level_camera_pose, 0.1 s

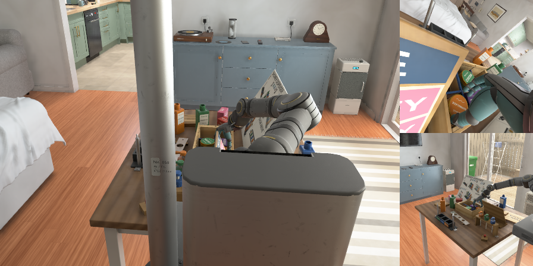R 97 611 1124, -1 100 -2, -56 1 83, 50, tips 12 7 105, 18 70 106, 3 69 105. Base. Camera 692, 1 44 90, 100 -1 0
R524653531499600498444501583050t500500500i500500500m500500500 B500500500

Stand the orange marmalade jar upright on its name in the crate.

R524651531499600498444501583051t499499500i500501500m500499500
